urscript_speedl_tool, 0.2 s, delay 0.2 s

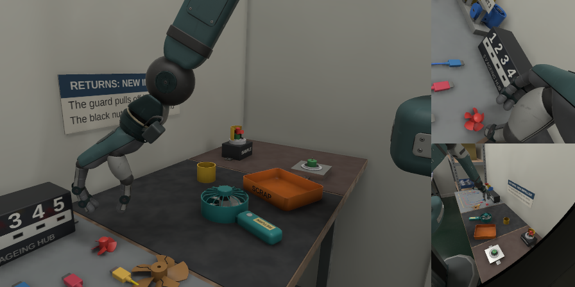R -183 229 452, 0 100 0, -100 0 4, 35, tips 15 22 124, 21 72 125, 4 72 125. Camera 1111, 0 25 97, 100 -1 0

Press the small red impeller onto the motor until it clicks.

speedl(in_tool([0.006, 0.001, 0.015, -0.02, 0.01, -0.02]), a=5)
rq_move(161)
set_thumb([0.000, 0.000, 0.000])
set_index([0.000, 0.000, 0.000])
set_middle([0.000, 0.000, 0.000])
